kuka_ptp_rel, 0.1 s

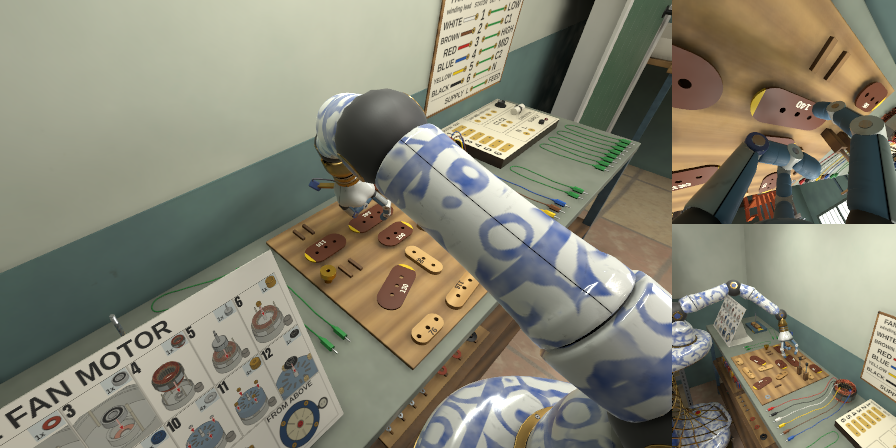R joints 8 68 -36 69 14 44 69, 559 -364 53, -8 -39 -92, -18 -90 40, 62, tips 0 28 102, 38 22 147, -38 22 147. Torso joints 584. Base. Camera 211 252 632, 43 -62 -65, -82 -58 0

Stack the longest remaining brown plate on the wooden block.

PTP_REL {A1 -0.03, A2 -0.01, A3 0.01, A4 0.12, A5 0.00, A6 -0.10, A7 0.00}
GRIP(62.4)
